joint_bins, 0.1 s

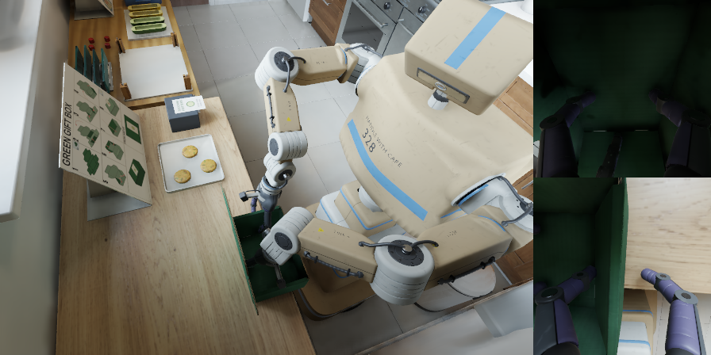R joints 106 0 -113 90 -63 -2 -85, 442 -54 778, 25 7 -97, -8 -99 -9, 57, tips 0 -41 146, 0 33 146. L joints 100 5 -111 67 -63 20 -28, 466 75 769, -2 -20 -98, 100 -8 -1, 70, tips 0 44 146, 0 -43 146. Torso joints 382. Base. Camera 636 318 1608, -28 -50 -82, -92 40 7

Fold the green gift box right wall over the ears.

128 128 128 128 128 128 128 105 128 128 128 128 126 127 128 128 128 128 128 128 128 151 128 128 128 128 128 128 128 128 128 128
